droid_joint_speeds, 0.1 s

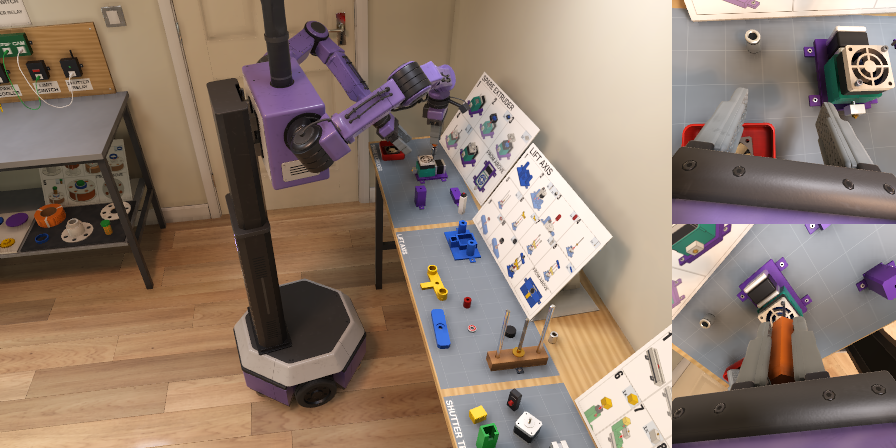R joints 119 2 48 75 112 76 67, 541 -5 160, -1 0 -100, -61 -80 1, 20. L joints 98 52 54 126 13 53 68, 498 126 70, 62 -27 -73, -40 -92 0, 70. Torso joints 754. Base. Camera -204 -1418 1119, 20 74 -64, 95 -30 -5

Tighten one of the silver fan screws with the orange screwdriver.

[-0.08, 0.15, 0.15, 0.09, -0.22, -0.01, -2.09, 1.00, 0.00, -0.01, 0.00, 0.00, 0.00, 0.01, 0.00, 0.26, 0.000, 0.000, 0.000, 0.00]
